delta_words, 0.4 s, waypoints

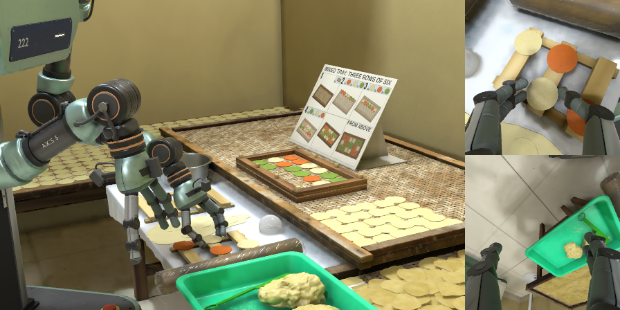R -153 425 1031, 19 98 -6, 28 0 96, 126, tips 0 -75 146, 12 74 147, -12 74 147. L -81 624 1499, 43 87 -25, -65 11 -75, 48, tips 0 33 145, 12 -30 147, -12 -33 147. Base. Camera 653, -1 27 96, 100 5 0

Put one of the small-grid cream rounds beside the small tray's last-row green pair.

R right 0 tipaway 0m500500500 L right 3 up 38 away 6 tipaway 0 close 18t500493499i500504499m500507499 B500500500
